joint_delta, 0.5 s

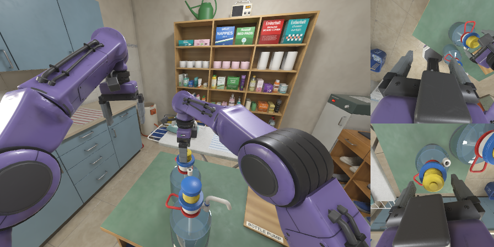R joints 139 -15 10 53 35 -100 154, 598 -69 281, 0 0 -100, -96 27 0, 92. L joints 136 -6 22 23 51 -150 77, 574 132 449, 0 0 -100, 0 -100 0, 94. Torso joints 713. Base. Camera 141 -11 639, 89 -11 -44, -12 -99 0

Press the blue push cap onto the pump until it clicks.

R552561517530477458353500 L501500500502499502499500 B500500500
